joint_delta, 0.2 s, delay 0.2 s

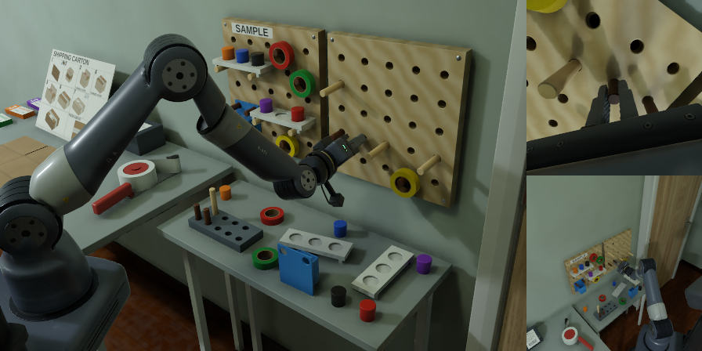R joints 62 58 80 -38 -55 -21, 484 -551 260, 85 -52 0, 37 60 -71, 15. Torso joints 501. Camera -618 -588 793, 85 20 -48, 19 -98 -8

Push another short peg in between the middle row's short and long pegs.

R500499499499501502511
